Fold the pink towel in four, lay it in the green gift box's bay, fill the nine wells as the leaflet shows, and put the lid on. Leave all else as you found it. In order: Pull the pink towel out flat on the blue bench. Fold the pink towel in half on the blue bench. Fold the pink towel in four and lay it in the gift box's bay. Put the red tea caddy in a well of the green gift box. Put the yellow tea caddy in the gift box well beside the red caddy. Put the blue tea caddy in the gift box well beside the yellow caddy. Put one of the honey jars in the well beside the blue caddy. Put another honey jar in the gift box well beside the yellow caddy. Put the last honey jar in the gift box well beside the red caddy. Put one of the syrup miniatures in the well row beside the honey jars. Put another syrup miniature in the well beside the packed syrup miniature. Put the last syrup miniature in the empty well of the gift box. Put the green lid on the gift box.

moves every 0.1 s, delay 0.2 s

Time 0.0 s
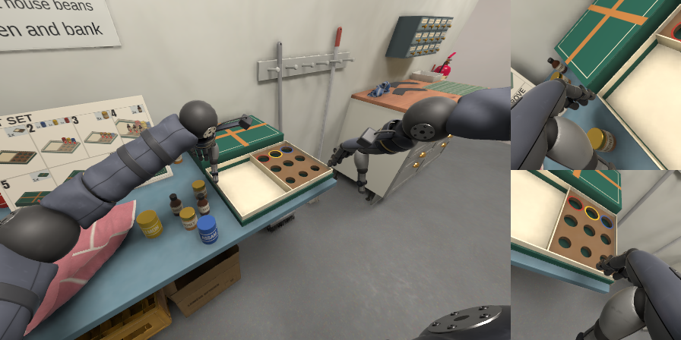C538 R561580349500600500468500595096t515488623i521606624m504606625r487607622l472604602e612501265 L467585365500600500533500406096t515512623i521394624m504394625r487393622l472396602e416564292 E481538

hold
R500497500 L500498500
R500491500e500492500 L500492500e500492500
R500484500e500483500 L500483500e500483500
R500477499e500479499 L500476499e500478500
R500474499e501480498 L500475499e500477500
R500476500e501480499 L500476500e500478500
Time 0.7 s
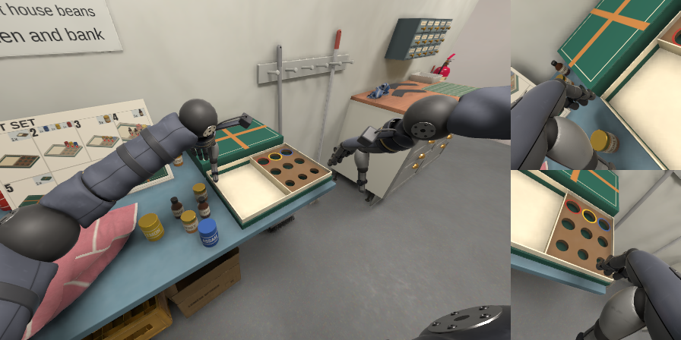C538 R561579349500600500468500595096t515488623i521606624m504606625r487607622l472604602e612501265 L467584365500600500533500406096t515512623i521394624m504394625r487393622l472396602e417563292 E481538

R500480500e500480501 L500480500e500480500
R499481500e500479501 L500481500e500481500
R499480500e500479501 L499480500e500480500
R500479500e500479500 L499479500e500479500
R500482499e499479501 L500482500e499481500
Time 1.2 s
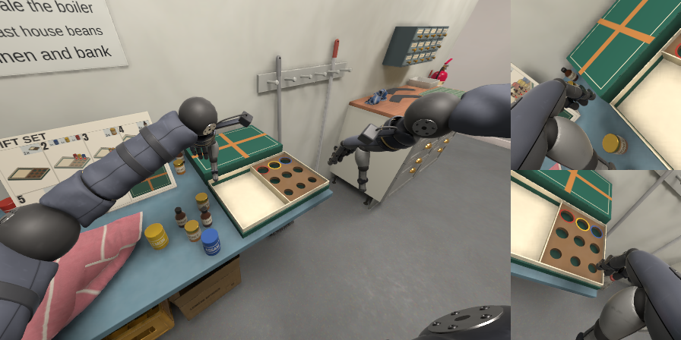C538 R561578349500600500468500595096t515488623i521606624m504606625r487607622l472604602e612501265 L467584365500600500533500405096t515512623i521394624m504394625r487393622l472396602e417563292 E481538

R500489499e498481502 L500489500e499486499
R500496500
L500500500
hold
hold
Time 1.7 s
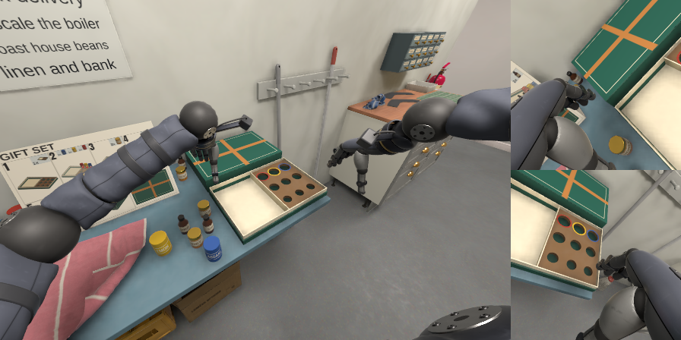C538 R561580349500600500468500595096t515488623i521606624m504606625r487607622l472604602e612501265 L467586365500600500533500406096t515512623i521394624m504394625r487393622l472396602e417564292 E481538

hold
E506503
E527514
E558531
R500500500 E588547
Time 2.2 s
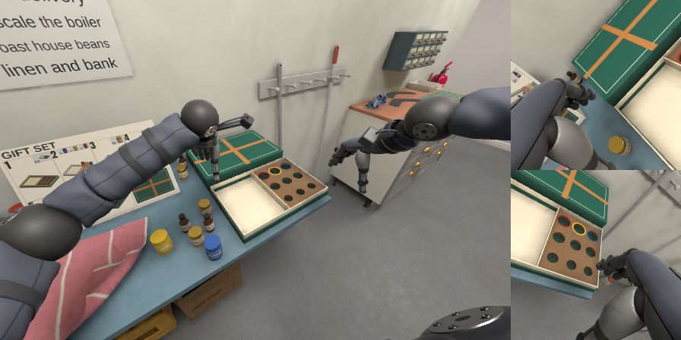C539 R565579347500600500471500596096t515488623i521606624m504606625r487607622l472604602e613501262 L472585366500600500530500404096t515512623i521394624m504394625r487393622l472396602e419563295 E483539

E603555
E598552
E573538
hold
hold
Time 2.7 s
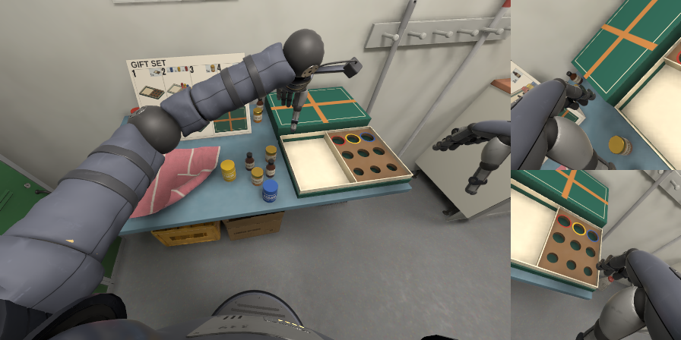C553 R612574307500600500518500598096t515488623i521606624m504606625r487607622l472604602e616496209 L538580367500600500482500402096t515512623i521394624m504394625r487393622l472396602e458558328 E511553

hold
hold
hold
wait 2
B501500503
B502500512
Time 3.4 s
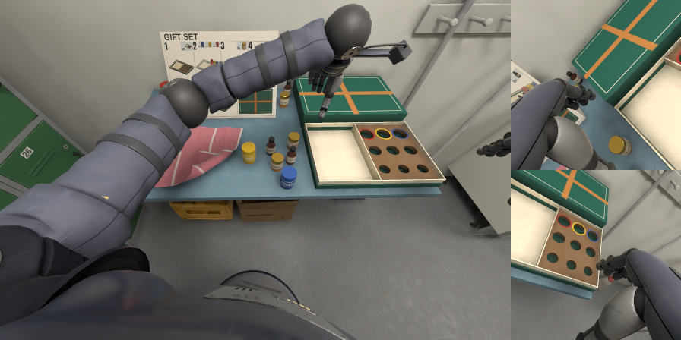C555 R616574300500600500524500597096t515488623i521606624m504606625r487607622l472604602e614495202 L546579365500600500476500403096t515512623i521394624m504394625r487393622l472396602e464558331 E514555

B505500526
R498500502 L498500502 B507500540
L497501503 B509500552
L497501502 B511501561
R499499501 B513501568
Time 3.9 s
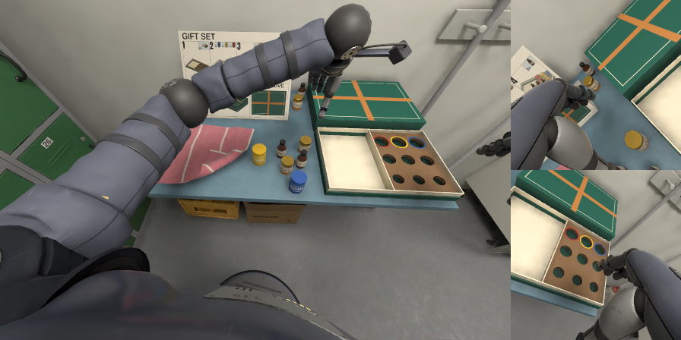C555 R616574301500600500524500597096t515488623i521606624m504606625r487607622l472604602e613495199 L546579365500600500476500403096t515512623i521394624m504394625r487393622l472396602e467558331 E514555

B514501571
R499500501 L499500500 B514501572
B513501572
B512501569
B512501563
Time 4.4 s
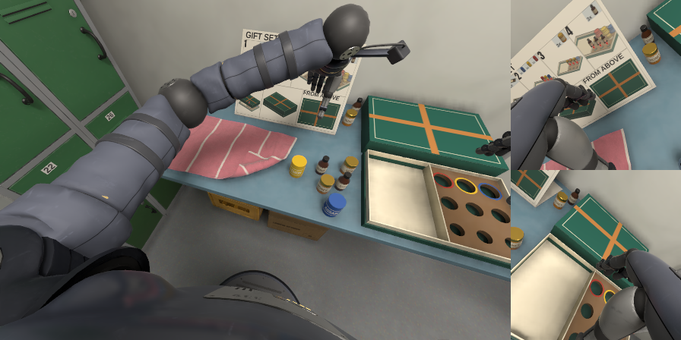C555 R616574301500600500524500597096t515488623i521606624m504606625r487607622l472604602e613495199 L546580365500600500476500403096t515512623i521394624m504394625r487393622l472396602e466558331 E514555

R500499498 B510501554
L501499499 B508500543
R501500498 B506500530
L502499498 B504500518
hold
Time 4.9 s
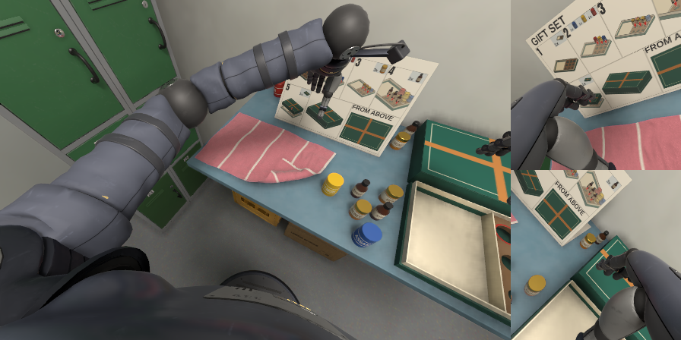C555 R616574301500600500524500597096t515488623i521606624m504606625r487607622l472604602e614495202 L546579365500600500476500403096t515512623i521394624m504394625r487393622l472396602e464558331 E514555

R501500498 L501499498
hold
R500499499
hold
hold
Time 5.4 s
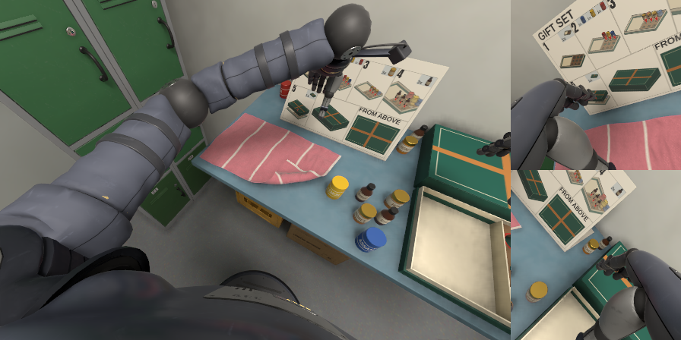C555 R616574300500600500524500597096t515488623i521606624m504606625r487607622l472604602e614495203 L546579365500600500476500403096t515512623i521394624m504394625r487393622l472396602e464558331 E514555

hold
L500500500
R500500499
hold
Rt500505501i500495501m500495500r500495500l500497502 L497503503500502500500t500494501i500506501m500507500r500507500l500505503
L491511509500506500500t500489501i500512501m500512500r500512500l500509505
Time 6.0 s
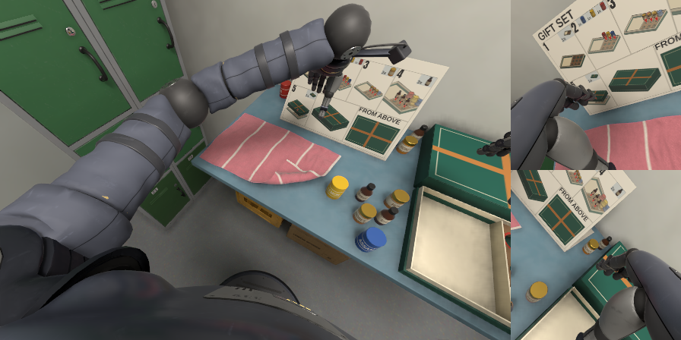C555 R616574300500600500524500597096t515488623i521606624m504606625r487607622l472604602e614495202 L546579365500600500476500403096t515512623i521394624m504394625r487393622l472396602e464558331 E514555

Rt500504501i500494501m500495500r500495500l500497502 L485521516500510500500t500488501i500513501m500512500r500512500l500509504
R499499501t500506500i500494500m500495500r500495500l500496502 L479530522500514500500t500487500i500512500m500512500r500512500l501510504
Rt500506500m500495500r500495500 L474536526500517500500t500488500i500511500m500512500r500512500l501508503
Rt500505500i500496500m500495500r500495500l500497501 L473537528500518499500t500488500i500511500m500512500r500512500l500513502
Rt500505500i500495500m500495500r500495500 L474537528500518499500t500488500i500511500m500512500r500512500l500514501
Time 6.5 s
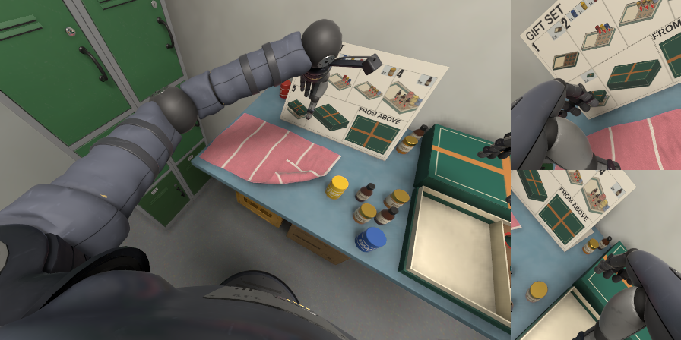C555 R616573300500600500524500597087t515496624i521596626m504599625r488599622l472599605e614495202 L539590373499600500459500409071t515496624i521411626m504410625r488409622l472408608e452566332 E514555

Rt500506500i500495500m500495500r500495500 L474537528500518500500t500489500i500511500m500512500r500511500l500511500
Ri500496500m500495500r500495500l501494503 L475538527500517500500t500499500i500501500m500501500r500506500l500504499
Rt500505500i500495500m500495500r500495500l501486504 L478538524500515500500t500494499i500504499m500501499r500504500l500503500e486511495
Rt500505500i500495500m500495500r500495500 L483536518501512500500t500497500i500503500m500503500
Rt500505500i500495500m500495500r500495500 L490530509501506500500l500501500
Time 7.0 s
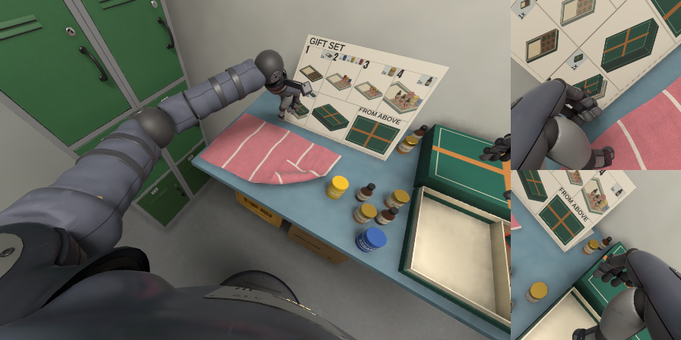C555 R616573300500600500524500597071t515504624i521589625m504590625r488590622l473591608e614495202 L524613389500600499429499429045t515483624i521424625m504423625r488425622l473424609e440575329 E514555

Rt500505500i500495500m500495500r500495500l500496500 L497521502t500497500i500502500m500501500
Rt500505500i500495500m500495500r500495500 L500509500t500499500m500501500
Rt500505500i500495500m500495500r500495500l500497500 L501502500500500500500
Rt500504500i500495500m500495500r500495500l500497500 Li500499500
Rt500504500i500495500m500495500r500495500l500497500
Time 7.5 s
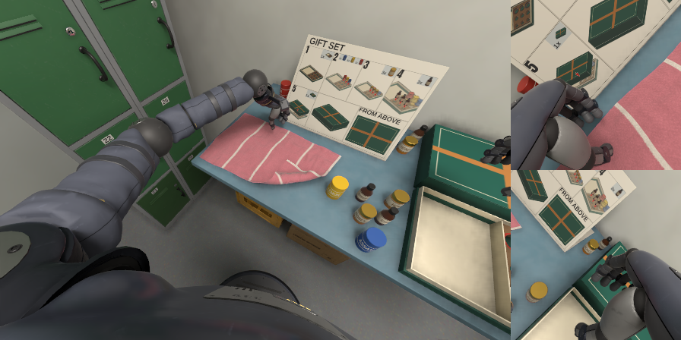C555 R616574300500600500524500597055t515512624i521581625m504583625r488583622l473581610e614495203 L521623391500600500426500433036t515479624i521428625m504427625r488427622l472425609e439579328 E514555

Rt500504500i500495500m500495500r500495500l500497500
Rt500504500i500495500m500495500r500495500l500497500
Rt500504500i500495500m500495500r500495500l500497500
R501500500501501501500t500504500i500495500m500495500r500495500l500497500e504506497
R503500500502502503500t500504500i500495500m500495500r500495500l500497500e508511493
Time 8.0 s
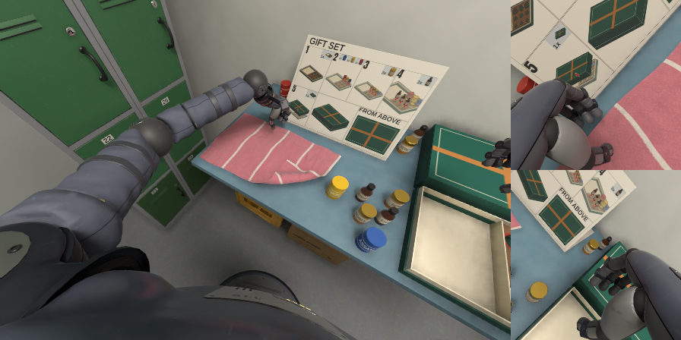C555 R616574300500600500524500597043t515517624i521574625m504576625r488576622l473576610e614495202 L521623391500600500426500433036t515479624i521427625m504428625r488427622l472425609e440579328 E514555

R505500500503503504500t500504500i500495500m500495500r500495500l500496500e510515491
R506502499503504505500t500504500i500495500m500495500r500495500e512520489 L500500499
R507505498503506507500t500504500i500495500m500495500r500495500l500496500e514526488
R506508498503507509500t500504500i500495500m500495500r500495500l500495500e516531488
R504509500503506510500t500504500i500494500m500495500r500495500l500495500e517535490
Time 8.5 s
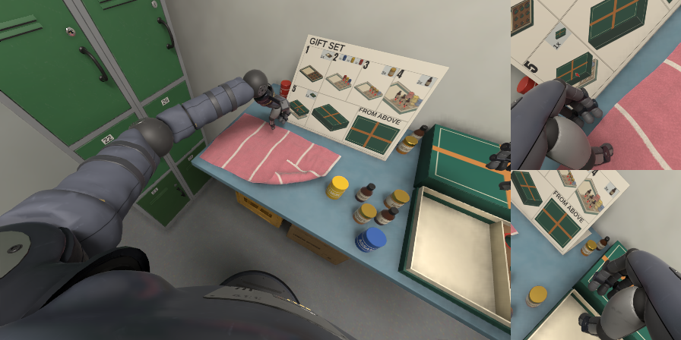C555 R619574300491599505531498595028t515524624i521565626m504567625r488567622l473571610e620505197 L521622391500600500426500433036t515479624i521427625m504428625r488427622l472425609e439579328 E514555

R502512502502506511500t500505500i500494500m500495500r500495500l500494500e519541494
R498514506501506511500t500505500i500494500m500495500r500495500l500494500e520545498
R493515510501504512500t500505500i500494500m500495500r500495500l500494500e519546505
R488516515501503512500t500505500i500494500m500495500r500495500l500494500e518548510
R481515520500502511500t500505500i500494500m500495500r500495500l500494500e517548519
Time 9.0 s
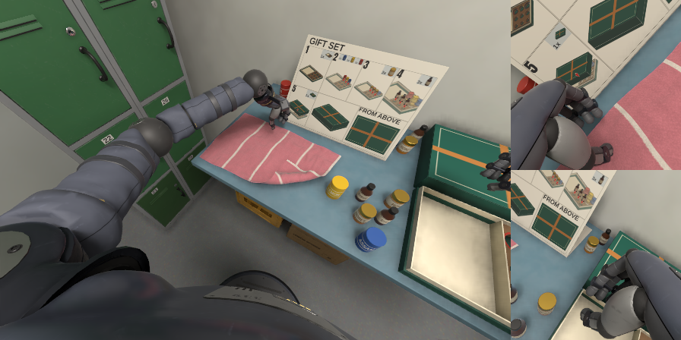C555 R618580302474596511541501591014t515530624i521557626m504560625r488560622l472562610e630528195 L521622391500600500426500433036t515479624i521427625m504428625r488427622l472425609e439579328 E514555

R474514524499500510500t499505500m500495500r500495500l500494500e515545529
R469511528499498509500t499505500m500495500r500495500l500495499
R464507531499496508500t500505500m500496500e509539542 Le500500500
R459503532498495505500t500505500e506532549
R455498532498494502500t500505500e502522554
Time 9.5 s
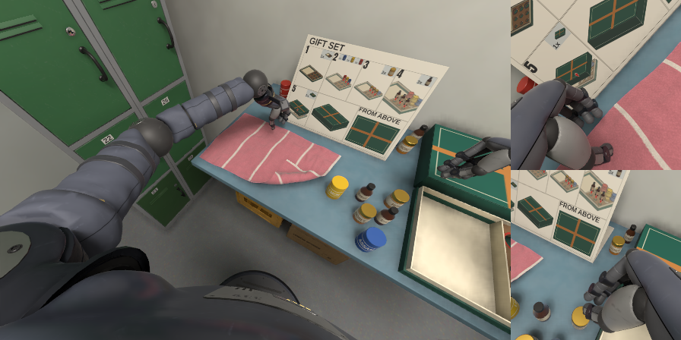C555 R602588316453588509539511592000t515538625i521551626m504552626r488552622l472553609e638552212 L521623391500600500426500433036t515479624i521427625m504428625r488427622l472425609e439579328 E514555

R453498528496494500500t500504499i500497499m500498499e498513556
R453496525495495496500t501508497i500495498m500498499e494505558
R455494522496495493500t501509497i500494498m500498499e491496556
R458493519497495491500t501504499i500497499m500499500e487488554
R462491516498496489500e485482549
